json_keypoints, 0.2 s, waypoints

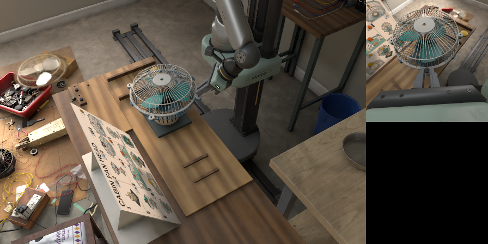R 349 308 1021, 47 -44 -77, -68 -74 1, 12. Base. Camera 744 1024 1797, -27 -60 -76, -89 45 -4
{"arm": {"points": [292.1, 360.8, 1112.8, 359.5, 320.2, 1020.7, 337.6, 296.3, 1020.9]}, "base": [0.0, 0.0, 0.000]}

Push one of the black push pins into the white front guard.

{"arm": {"points": [291.3, 359.7, 1109.8, 354.6, 314.7, 1017.7, 340.8, 299.6, 1017.9]}}
